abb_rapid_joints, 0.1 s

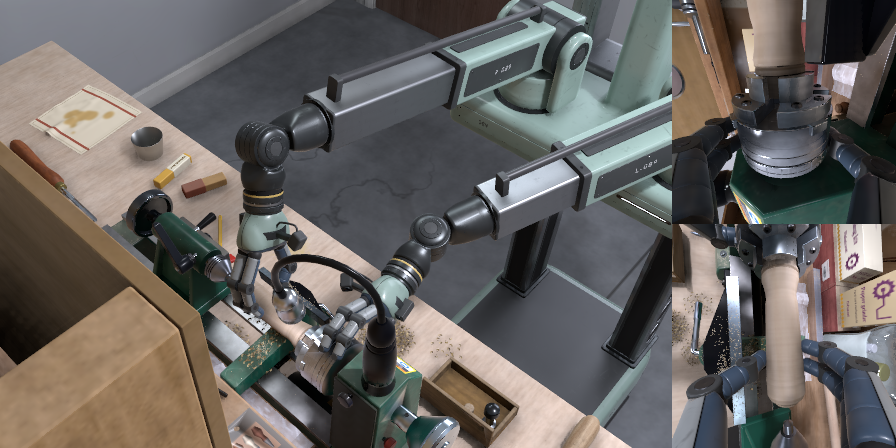R joints 6 100 249 21 -79 -10, 796 -162 287, 37 32 -87, 92 0 39, 33, tips 0 -25 144, 12 25 146, -12 26 146. L joints -22 84 131 -78 -30 75, 795 -3 282, 97 14 -20, -21 10 -97, 83, tips 0 51 146, 12 -50 146, -12 -48 146. Torso joints 700. Camera 1221 402 1222, -49 -47 -74, -69 73 -1
T_ROB_R: MoveAbsJ [5.9,99.6,248.6,21.0,-79.4,-9.7], vmax, fine, tool0;
T_ROB_R: g_MoveTo 33.5;
T_ROB_R: Set_thumb [0.0,-25.1,144.5];
T_ROB_R: Set_index [11.5,25.1,146.0];
T_ROB_R: Set_middle [-11.5,25.8,145.7];
T_ROB_L: MoveAbsJ [-22.1,83.9,130.7,-77.6,-30.4,74.8], vmax, fine, tool0;
T_ROB_L: g_MoveTo 83.2;
T_ROB_L: Set_thumb [0.0,50.9,145.6];
T_ROB_L: Set_index [11.5,-50.3,145.6];
T_ROB_L: Set_middle [-11.5,-48.5,146.2];
Set_torso [699.7];

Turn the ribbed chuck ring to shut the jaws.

T_ROB_R: MoveAbsJ [5.8,99.7,248.4,21.1,-79.4,-9.7], vmax, fine, tool0;
T_ROB_R: g_MoveTo 18.6;
T_ROB_R: Set_thumb [0.0,5.6,130.8];
T_ROB_R: Set_index [11.5,-0.9,136.1];
T_ROB_R: Set_middle [-11.5,1.2,136.9];
T_ROB_L: MoveAbsJ [-21.4,89.6,143.8,-48.1,-38.1,44.8], vmax, fine, tool0;
T_ROB_L: g_MoveTo 68.4;
T_ROB_L: Set_thumb [0.0,15.2,139.6];
T_ROB_L: Set_index [11.5,-19.3,142.5];
T_ROB_L: Set_middle [-11.5,-19.4,142.5];
